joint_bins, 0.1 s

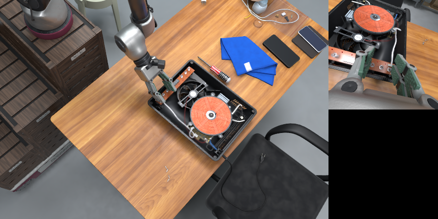R joints 64 35 133 29 -37 172, 370 -611 86, 3 -73 -68, -100 -4 0, 52. Camera -39 -893 1148, 31 20 -93, 69 -72 7

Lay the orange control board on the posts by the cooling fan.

127 129 128 129 128 127 100
